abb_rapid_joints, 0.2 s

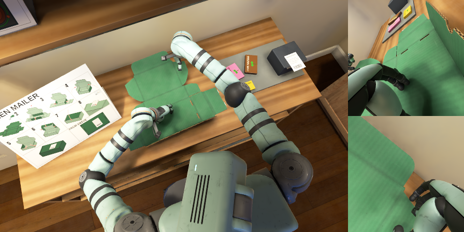R joints 84 18 -39 36 76 -100 68, 671 -107 889, -36 6 -93, 92 -16 -36, 31, tips 12 11 90, 12 74 92, 5 37 62. L joints 52 37 -47 106 78 -76 24, 475 30 834, 1 -1 -100, -47 88 -1, 59, tips 9 -3 104, 19 -74 105, 4 -75 105. Torso joints 215. Base. Camera 132 82 1826, 32 -9 -94, -34 -94 -3
T_ROB_R: MoveAbsJ [83.6,17.8,-39.1,36.3,75.6,-100.3,68.3], vmax, fine, tool0;
T_ROB_R: g_MoveTo 31.5;
T_ROB_R: Set_thumb [12.4,11.3,90.3];
T_ROB_R: Set_index [12.0,74.1,91.9];
T_ROB_R: Set_middle [5.1,36.6,62.5];
T_ROB_L: MoveAbsJ [52.1,37.3,-47.0,106.1,77.6,-76.5,23.8], vmax, fine, tool0;
T_ROB_L: g_MoveTo 58.8;
T_ROB_L: Set_thumb [8.6,-3.1,103.8];
T_ROB_L: Set_index [19.2,-74.2,105.5];
T_ROB_L: Set_middle [3.6,-74.7,104.7];
Set_torso [214.5];
Set_base [0.0,0.0,0.0];

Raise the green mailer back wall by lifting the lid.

T_ROB_R: MoveAbsJ [83.0,19.0,-37.2,40.9,80.2,-108.4,72.6], vmax, fine, tool0;
T_ROB_R: g_MoveTo 15.3;
T_ROB_R: Set_thumb [12.5,10.9,90.1];
T_ROB_R: Set_index [14.0,57.1,88.9];
T_ROB_R: Set_middle [4.9,36.7,62.6];
T_ROB_L: MoveAbsJ [51.2,37.0,-47.5,105.0,76.7,-76.0,23.1], vmax, fine, tool0;
T_ROB_L: g_MoveTo 60.2;
T_ROB_L: Set_thumb [12.5,-3.0,105.0];
T_ROB_L: Set_index [18.1,-75.4,105.6];
T_ROB_L: Set_middle [3.3,-75.5,105.4];
Set_torso [213.5];
Set_base [-0.1,0.0,0.0];
